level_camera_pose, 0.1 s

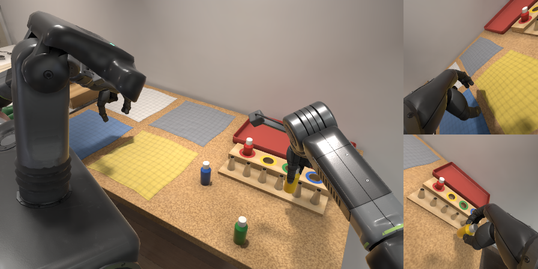R 233 450 504, 0 100 0, 51 0 86, 22, tips 15 28 125, 23 65 125, 6 65 125, -10 43 56, -22 42 51. L -255 442 754, -1 100 0, -64 0 -77, 56, tips 15 -12 124, 24 -82 125, 7 -83 125, -10 -40 66, -22 -40 59. Base. Camera 1380, 2 56 83, 100 -3 0
R558612376500600500551500586022t500500500i500500500m500500500r500500500l500500500 L436610439499600500436500423056t500500500i500500500m500500500r500500500l500500500 B500500500

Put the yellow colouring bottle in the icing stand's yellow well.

R558613387500600500550500586007t501518495i499493498m500490496l501500500 Ll500500499
